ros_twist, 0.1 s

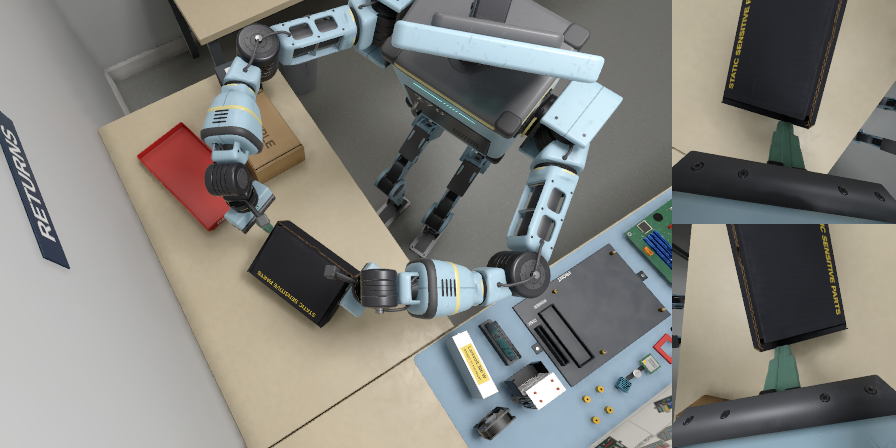R 618 -165 958, -5 30 -95, 100 7 -3, 0. L 604 96 957, -1 -28 -96, -100 -7 3, 0. Base. Camera 789 204 1958, -27 -23 -94, -65 76 0

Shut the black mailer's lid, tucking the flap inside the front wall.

right_twist: {linear: {x: -0.068, y: -0.009, z: -0.051}, angular: {x: 0.00, y: -0.51, z: -0.01}}
right_gripper: {position: 0.000}
left_twist: {linear: {x: -0.071, y: -0.006, z: -0.049}, angular: {x: 0.01, y: -0.54, z: -0.03}}
left_gripper: {position: 0.000}
cmd_vel: {linear: {x: 0.000, y: 0.000}, angular: {z: 0.00}}
